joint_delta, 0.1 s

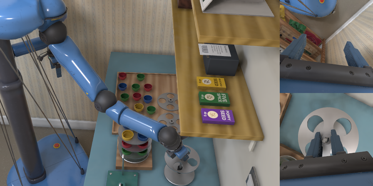R joints 68 45 52 28 -88 110, 416 -768 972, 49 4 -87, 6 -100 0, 24. L joints -5 -43 139 0 -95 5, 180 207 871, 1 0 -100, 0 100 0, 94. Torso joints 726. Base. Camera -247 -1395 2085, 42 63 -65, 85 -52 5

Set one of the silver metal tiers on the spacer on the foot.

R501500445502550473493 L502500500500501498500 B500500500
